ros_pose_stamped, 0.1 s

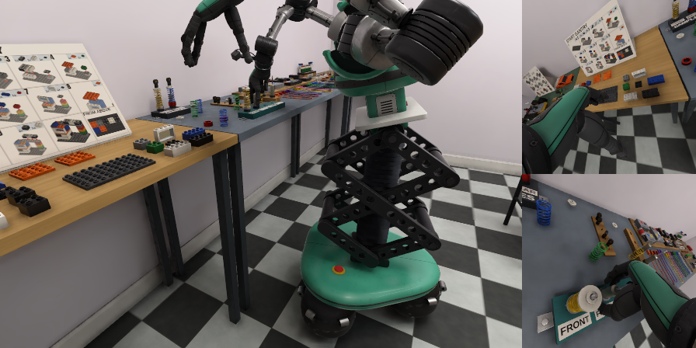R 451 -52 847, 0 1 -100, 54 -84 -1, 39, tips 15 20 125, 23 74 125, 6 73 125, -10 41 64, -22 40 58. L 361 432 1021, -1 -1 -100, -98 -19 1, 96, tips 15 12 123, 21 -106 124, 4 -106 125, -13 -107 122, -28 -104 102. Base. Camera 90 1010 1042, 28 -87 -41, -95 -30 -3
right_pose: {position: {x: 0.4505, y: -0.0522, z: 0.8467}, orientation: {x: -0.960, y: -0.281, z: -0.003, w: 0.007}}
right_gripper: {position: 0.0389}
right_thumb: {thumb_x: 0.0150, thumb_y: 0.0197, thumb_z: 0.1246}
right_index: {index_x: 0.0233, index_y: 0.0739, index_z: 0.1255}
right_middle: {middle_x: 0.0063, middle_y: 0.0733, middle_z: 0.1253}
right_ring: {ring_x: -0.0101, ring_y: 0.0406, ring_z: 0.0639}
right_little: {little_x: -0.0217, little_y: 0.0400, little_z: 0.0576}
left_pose: {position: {x: 0.3615, y: 0.4315, z: 1.0210}, orientation: {x: 0.773, y: -0.635, z: -0.002, w: 0.007}}
left_gripper: {position: 0.0960}
left_thumb: {thumb_x: 0.0151, thumb_y: 0.0120, thumb_z: 0.1231}
left_index: {index_x: 0.0211, index_y: -0.1057, index_z: 0.1242}
left_middle: {middle_x: 0.0040, middle_y: -0.1062, middle_z: 0.1253}
left_ring: {ring_x: -0.0125, ring_y: -0.1069, ring_z: 0.1216}
left_little: {little_x: -0.0281, little_y: -0.1044, little_z: 0.1022}
base: {forward: 0.0000, left: 0.0000, turn_left: 0.000}

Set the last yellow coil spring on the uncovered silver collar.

right_pose: {position: {x: 0.4507, y: -0.0521, z: 0.8503}, orientation: {x: -0.960, y: -0.281, z: -0.003, w: 0.007}}
right_gripper: {position: 0.0382}
right_thumb: {thumb_x: 0.0150, thumb_y: 0.0207, thumb_z: 0.1246}
right_index: {index_x: 0.0233, index_y: 0.0729, index_z: 0.1255}
right_middle: {middle_x: 0.0063, middle_y: 0.0723, middle_z: 0.1253}
right_ring: {ring_x: -0.0101, ring_y: 0.0405, ring_z: 0.0654}
right_little: {little_x: -0.0214, little_y: 0.0401, little_z: 0.0578}
base: {forward: -0.0001, left: 0.0000, turn_left: 0.000}
